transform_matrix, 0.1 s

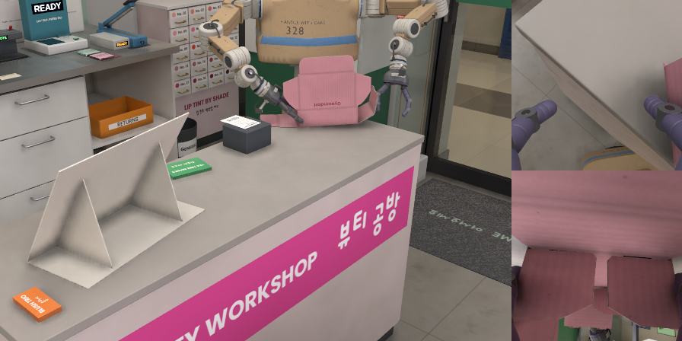R 497 -92 29, 3 80 -60, -100 2 -3, 126, tips 0 -74 145, 0 78 145. L 540 241 51, 49 -18 -85, -5 -98 18, 81, tips 0 52 147, 0 -45 147. Base. Camera 2619 -376 775, -91 6 -41, 6 100 0
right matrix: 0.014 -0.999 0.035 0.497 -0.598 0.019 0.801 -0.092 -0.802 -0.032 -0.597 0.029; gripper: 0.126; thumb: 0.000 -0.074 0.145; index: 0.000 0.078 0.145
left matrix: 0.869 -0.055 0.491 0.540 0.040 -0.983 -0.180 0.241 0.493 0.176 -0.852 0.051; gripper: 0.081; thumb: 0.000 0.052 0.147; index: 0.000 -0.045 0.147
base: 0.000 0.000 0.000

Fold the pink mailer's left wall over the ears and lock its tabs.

right matrix: 0.019 -0.999 0.030 0.497 -0.598 0.012 0.801 -0.091 -0.801 -0.033 -0.598 0.028; gripper: 0.121; thumb: 0.000 -0.068 0.147; index: 0.000 0.071 0.148
left matrix: 0.871 -0.054 0.488 0.540 0.070 -0.970 -0.232 0.231 0.486 0.236 -0.842 0.055; gripper: 0.065; thumb: 0.000 0.045 0.147; index: 0.000 -0.033 0.147
